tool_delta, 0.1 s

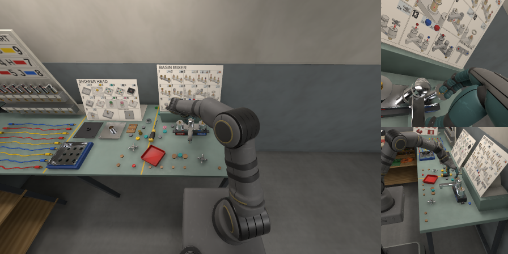R 1 558 517, 0 100 0, 68 0 73, 43, tips 13 12 105, 20 67 105, 6 67 105. Base. Head 0 50. Camera 1527, 0 77 64, 100 0 0

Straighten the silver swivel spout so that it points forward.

R491489504500500524499t500500500i500501500m500500500 B500500500
